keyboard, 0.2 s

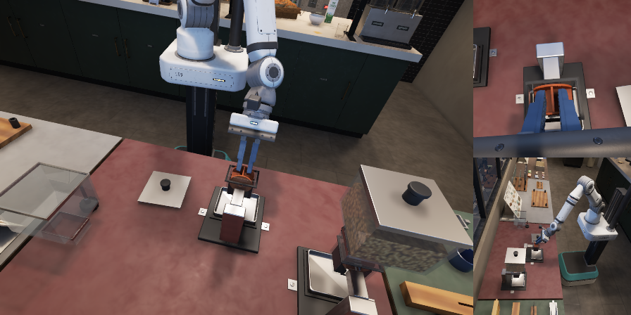R 68 395 419, -11 81 -57, -98 0 19, 15. Camera 577, 8 66 75, 99 -12 0

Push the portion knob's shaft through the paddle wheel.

> a2 r18 w5 z40
